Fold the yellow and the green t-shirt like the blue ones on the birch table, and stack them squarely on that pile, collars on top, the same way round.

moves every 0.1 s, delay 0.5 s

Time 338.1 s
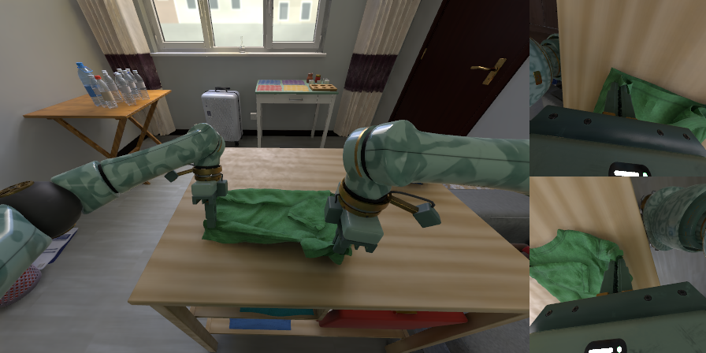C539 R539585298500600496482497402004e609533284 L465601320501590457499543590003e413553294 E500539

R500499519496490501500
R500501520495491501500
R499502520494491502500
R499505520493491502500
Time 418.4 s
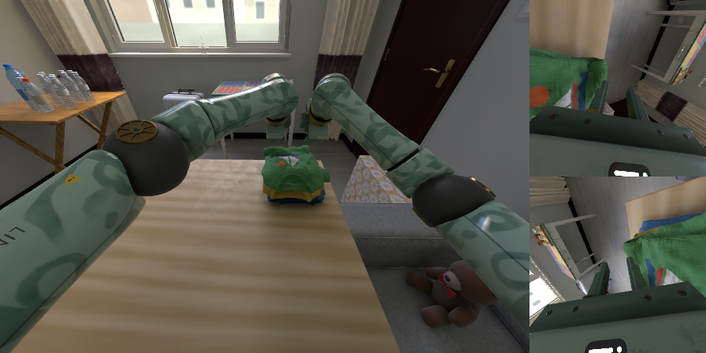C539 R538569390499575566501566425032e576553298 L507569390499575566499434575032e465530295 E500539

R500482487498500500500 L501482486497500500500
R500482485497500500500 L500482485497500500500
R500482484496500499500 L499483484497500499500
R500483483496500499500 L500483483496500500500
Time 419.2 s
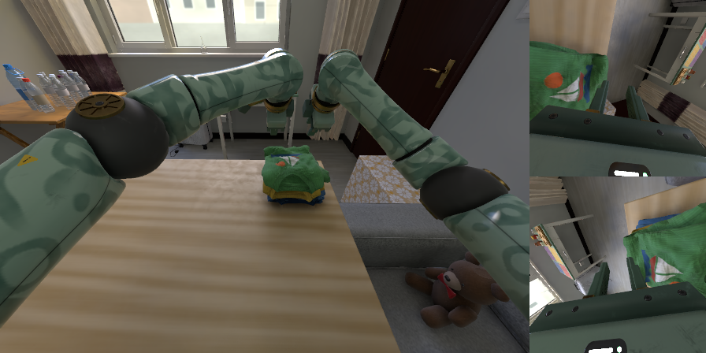C539 R538558383499578562501562422032e577548298 L507558383499578562499438578032e459522295 E500539

R500489481493500500500 L500489481494500500500
R501490482494500500500 L500490481495500500500
R501492483495500499500 L499492483495500500500
R500493485496500499500 L500494485495500500500
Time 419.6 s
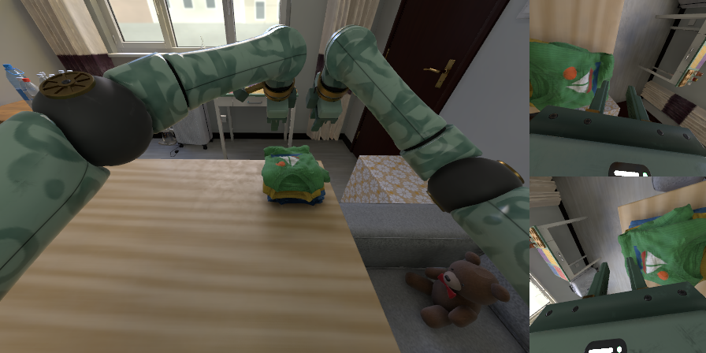C539 R538551376500582557501557418032e578544299 L507552376499583556499444583032e457518295 E500539

R500495488496500500500 L500495488496500500500
R500496490497500500500 L500496490497500500500
L500497494
hold
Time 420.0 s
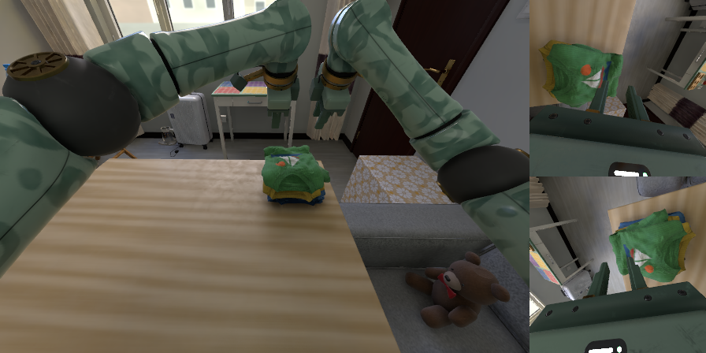C539 R538547368499587549501549413032e580539298 L507547368499587549499451587032e455514294 E500539

hold
R500499499 L500500499
hold
R500499499
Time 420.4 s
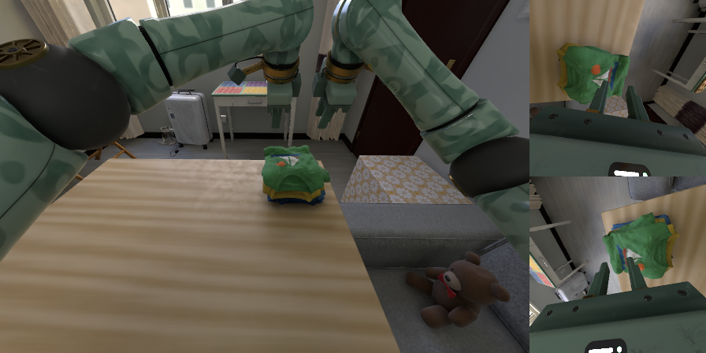C539 R538545363500590544501544410032e581536298 L507545363499590544499456590032e454512293 E500539

R500500499500500500508 L499500500500500500508
R504502499499500500500 L496502499
R508504499 L493505499499500500500
R510507499498500500500 L491507499498500500500
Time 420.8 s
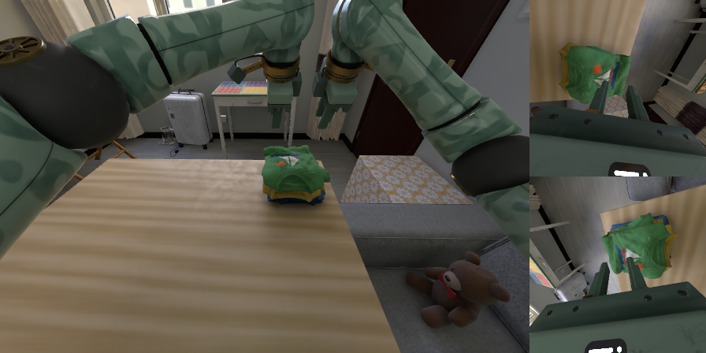C539 R538545363500590544501544410032e582535298 L508545362499590544499456590032e454512293 E500539

R512508499 L490508499498500500500
R513509499498500500500 L488509498498500500500
R513509498498500500500 L488510498498500500500
R514511498498500500500 L488511498497500500500e487503501
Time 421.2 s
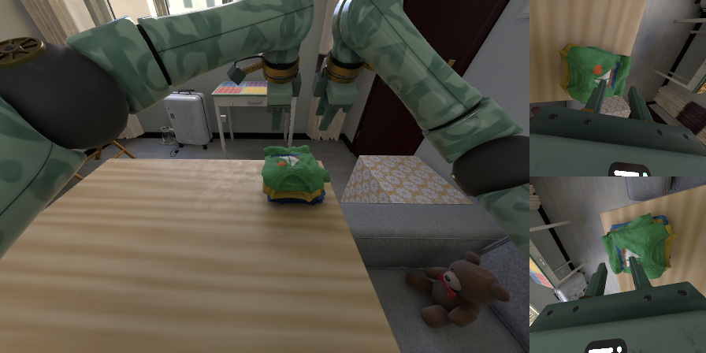C539 R539545362500590543501543410040e582535298 L507545362499590543499457590040e453512293 E500539

R514513499497500500500 L488513498497500500500e489502502
R514513498497500500500 L488514498497500500500
R514515498497500500500 L488515498497500500500
R513515499497500500500 L489515498497500500500
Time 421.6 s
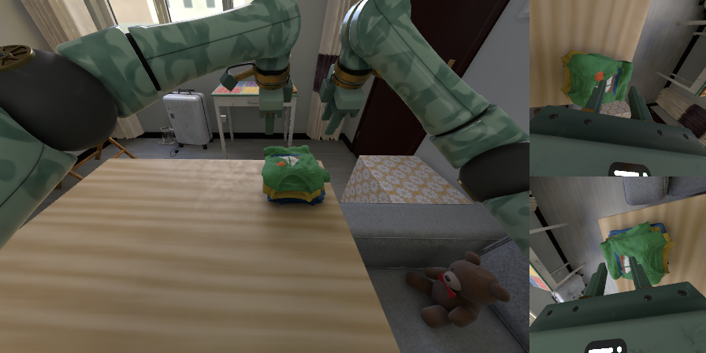C539 R544549362500591541501541409040e585538297 L503549362499591541499459591040e448513294 E500539

R513516498497500500500 L490516497497500500500
R512516498497500500500 L491517498497500500500
R511517498497500500500 L492517498497500500500
R510517498497500500500 L492517498497500500500
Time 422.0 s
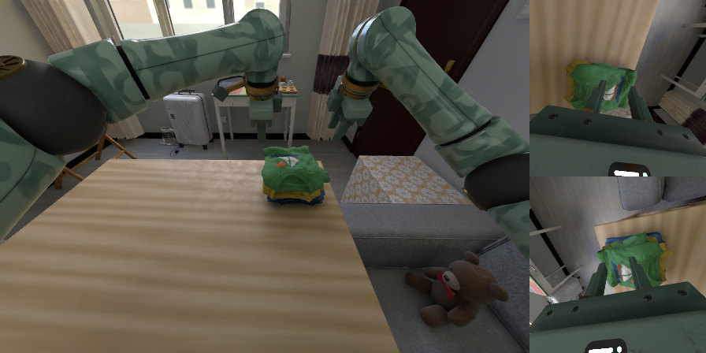C539 R550555362500593537501537407040e590542295 L497556362499593537499463593040e442516296 E500539

R509517498497500500500 L493516498497500500500
R508516498497500500500 L494516498497500500500
R507515499497500500500e501511498 L494515498497500500500
R506514498497500500500 L495514498497500500500
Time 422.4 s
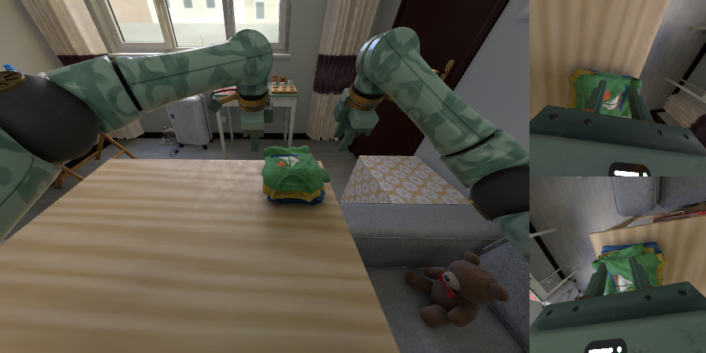C539 R555562362500594533502533406040e593546294 L493563361500594533499467594040e438520297 E500539

R505514498 L496513498
R505512498498500500500 L497511499498500500500
R504510499 L498510498498500500500
R502506499
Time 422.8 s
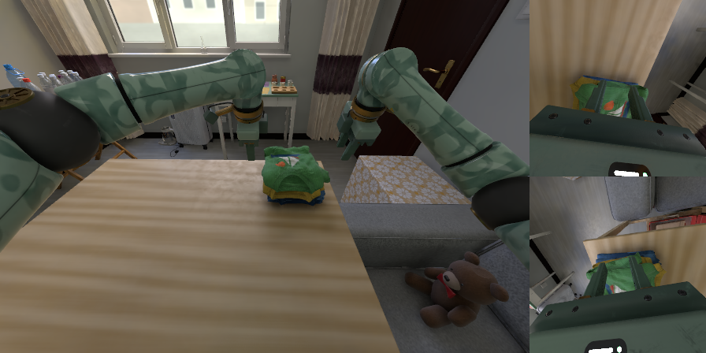C539 R559570361500596529502529404040e595550292 L490570360500596529499471596040e435524298 E500539

L500502499
hold
hold
R500501499499500500495 L500501500
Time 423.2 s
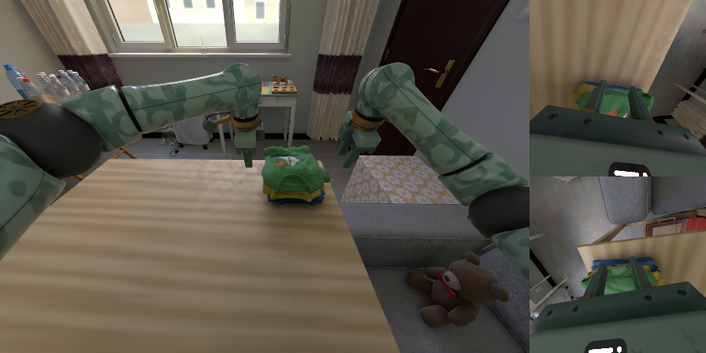C539 R561575361500597526502526403040e596553292 L489575360500597526499474597040e435526298 E500539

R500503499 L500502500
R499506499500500500495 L500504500
R499507499 L500506500
R500509499500500500495 L500508500
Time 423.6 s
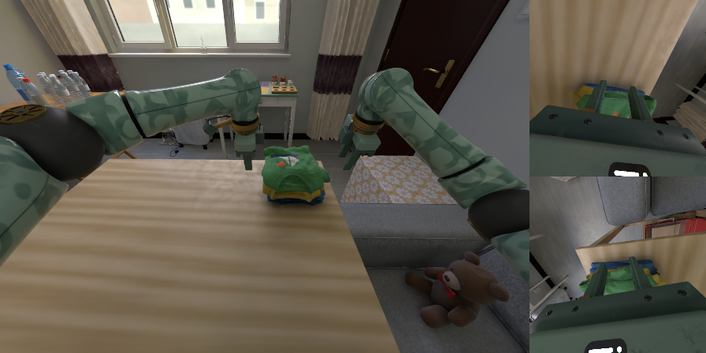C539 R562576361500597525502525403040e596554291 L489577360500597525499475597040e435527298 E500539

R500510499 L501509501
R499512499 L501510501
R498512499 L502510501
R498513499 L502510500
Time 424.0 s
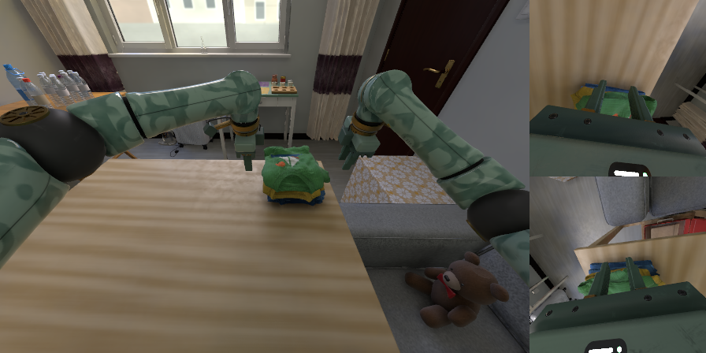C539 R562578360500597525502525403029e596555291 L489578360500597525499475597040e435527298 E500539

R497512499 L502511500
R497513498500500500497 L503511500
R496512499 L504511500
R494512499 L504511500
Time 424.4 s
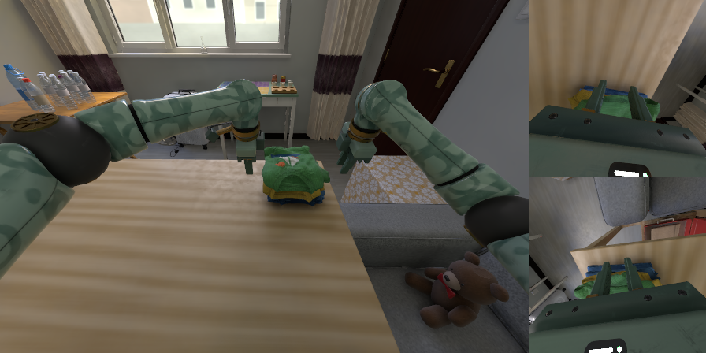C539 R561582360500597525502525403024e596558291 L489582360500597525499475597040e435530299 E500539

R491511499 L504511500
R488508499 L506510500
R487504499 L509508499
R487502499 L510506499
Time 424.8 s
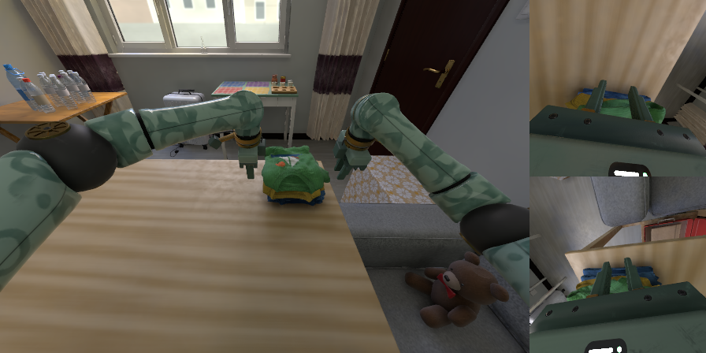C539 R560588360500597524502524403024e596561290 L490586361500597525499475597040e436533299 E500539

R488500499 L510504499
R489499499 L509501499
R489499500 L509500499
R490499500 L508499500
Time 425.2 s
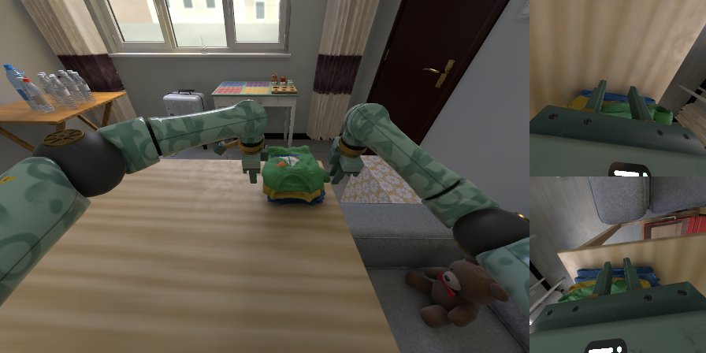C539 R556593360500597524502524403021e593564290 L493592361500597525499475597040e439536300 E500539

R491499499 L507500500
R493499499 L505499499
R494499499 L504499499
hold
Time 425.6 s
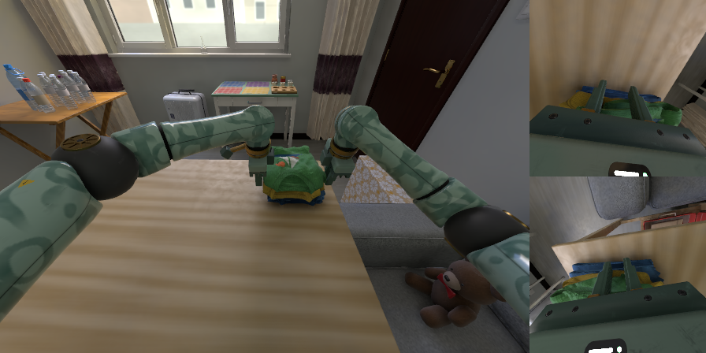C539 R552593360500597524502525403021e591564291 L496593361500597525499475597040e442537300 E500539

hold
hold
hold
hold
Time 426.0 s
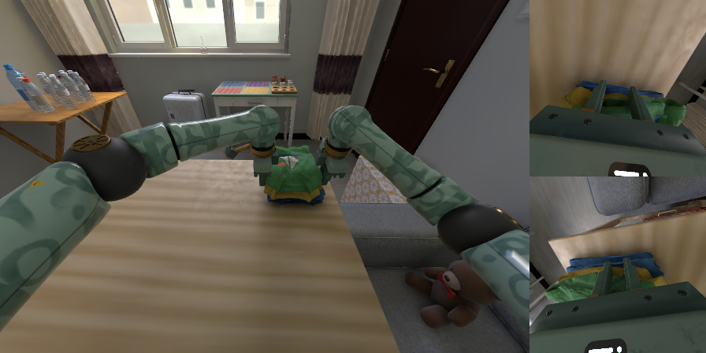C539 R548593360500597525502525403021e589564292 L499594361500597525499475597040e445537300 E500539

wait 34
R504499500 L497498499e497495500
R508498500 L493497499
R511497499 L490496500
R511496499 L490496499
R510494500 L492493499
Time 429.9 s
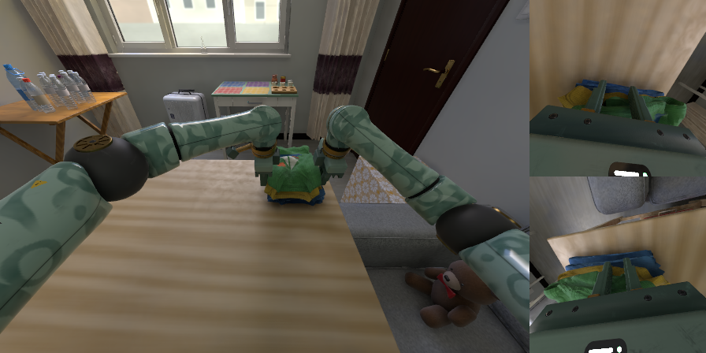C539 R548593360499597525502525403021e588564292 L500593361500597525499475597040e445537300 E500539

R507491500 L496491499
R504488499e500496501 L498487500
R502485499 L498485500
R501481499 L499482499
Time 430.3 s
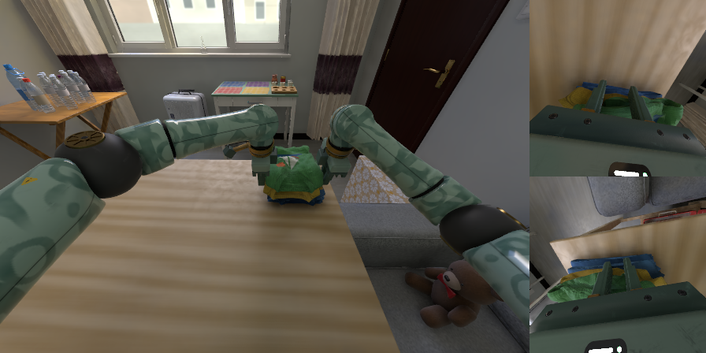C539 R550593360499597524502525403021e590563292 L497593361500597525499475597040e443535300 E500539

R500478499 L499481499
R500478499 L500480499
R499480500501500500500 L501481499
R497483500 L503483500
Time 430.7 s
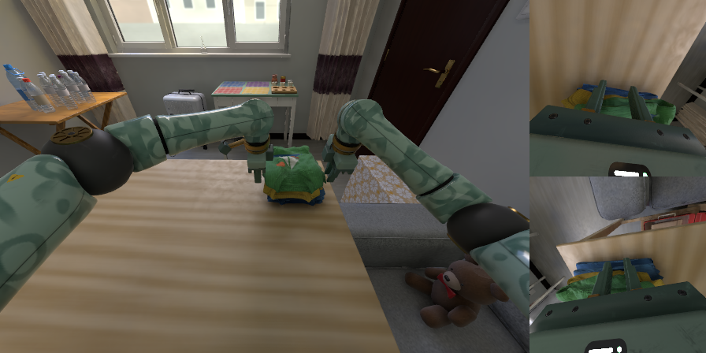C539 R554589360499597524502524403021e592561292 L495588361500597525499475597040e441533299 E500539

R493484500501500500500 L505484500501500500500
R490485500 L507486500
R488486501501500500500 L509487500501500500500
R487488501 L510488501501500500500
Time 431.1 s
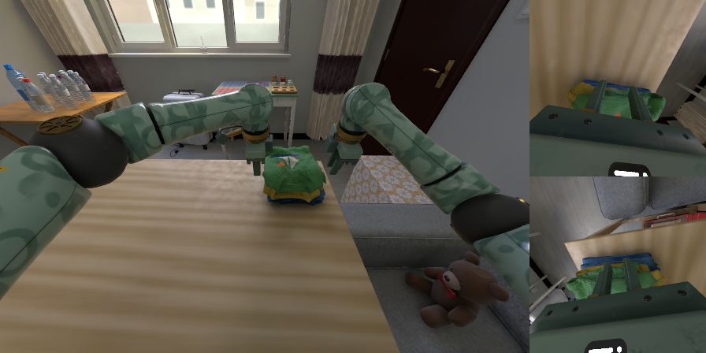C539 R554581360499597525502525403021e592556293 L495581361500597525499475597040e441529299 E500539

R486490501501500500500 L511489501
R486491501 L511490501501500500500
R487492501501500500500 L511491500
R488494500 L509493500501500500500
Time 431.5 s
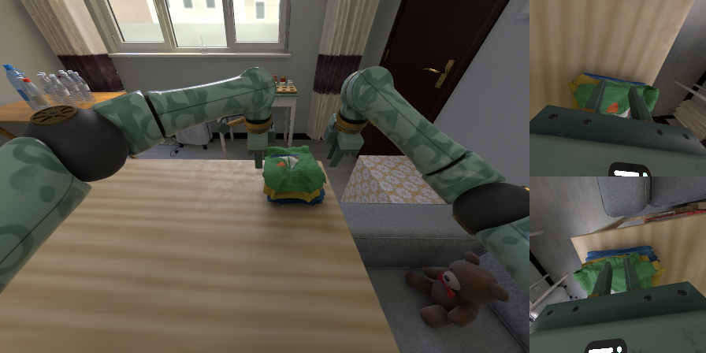C539 R551575360499597526501526403021e590553294 L497576361500597526499474597040e443527299 E500539

R491495500 L507495500501500500500
R495497500 L504496500
R498498500
hold
